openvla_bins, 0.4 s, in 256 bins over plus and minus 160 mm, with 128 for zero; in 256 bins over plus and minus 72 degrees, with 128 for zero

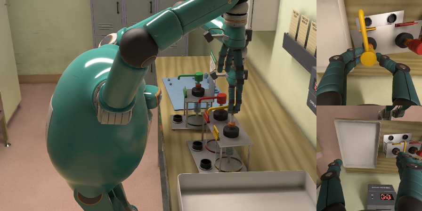R 202 -80 1136, 0 90 43, -13 -43 89, 126, tips 0 -75 146, 12 74 147, -12 74 147. L 256 3 1412, 1 90 43, 3 -43 90, 24, tips 0 21 145, 12 -20 147, -12 -20 146. Base. Camera 868, 0 -90 -43

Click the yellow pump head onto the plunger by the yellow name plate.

128 128 128 128 128 128 255 128 128 128 128 128 128 128 128 128 130 137 134 128 128 132 20 128 128 128 128 128 128 128 128 128 128 128 128
